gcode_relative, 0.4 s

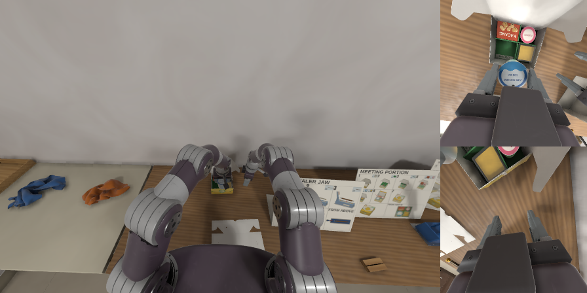R 550 -153 884, 5 8 -100, 96 -27 2, 58. L 515 0 929, 20 0 -98, 5 -100 1, 63. Base. Camera 26 1 1673, 72 2 -69, 2 -100 0

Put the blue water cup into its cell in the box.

T2 G91 G1 X18.4 Y19.5 Z-4.1 A-0.1 B0.0 C0.9 S57.8
